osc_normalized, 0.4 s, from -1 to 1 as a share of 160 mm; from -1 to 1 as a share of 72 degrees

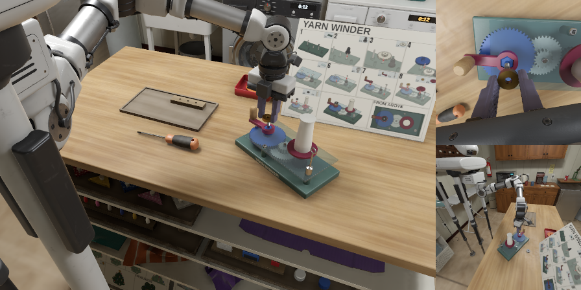R 685 -286 938, -1 1 -100, -26 -96 0, 28. Base. Camera -60 -451 1470, 71 29 -64, 37 -93 -1

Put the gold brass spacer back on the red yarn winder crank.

[0.044, -0.006, -0.017, 0.001, -0.001, 0.050, 0.68, 0.000, 0.000, 0.000]
